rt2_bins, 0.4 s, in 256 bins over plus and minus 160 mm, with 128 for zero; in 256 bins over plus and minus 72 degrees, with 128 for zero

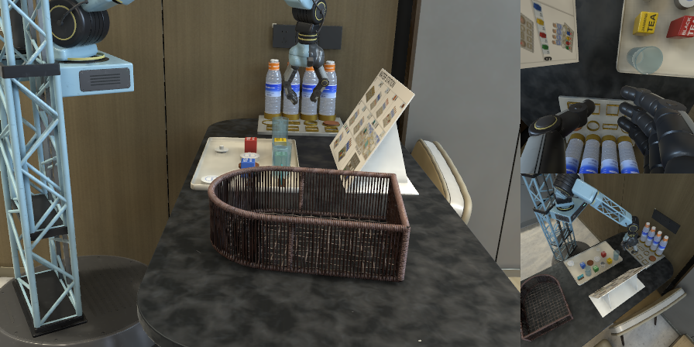R 740 -156 161, 6 10 -99, -85 52 0, 41, tips 0 -33 175, 30 31 178, 0 31 178, -30 31 178. Base. Camera -353 -1631 523, 50 80 -33, 85 -53 2

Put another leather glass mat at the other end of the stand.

0 49 88 127 128 128 129 185 128 128 128 128 128 128 128 128 128 128 128 128 128 128 128
